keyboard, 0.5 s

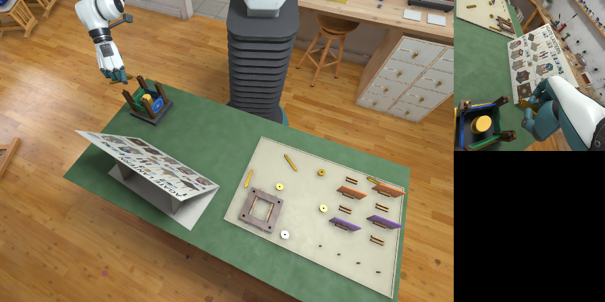R -401 593 620, -5 100 -6, 39 -4 -92, 2, tips 18 35 106, 18 58 108, 7 45 63, -10 43 56, -22 41 51. Base. Camera 823, -3 88 47, 100 4 0

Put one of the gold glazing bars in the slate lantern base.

> a10 f32 w58 k2 q32 x2
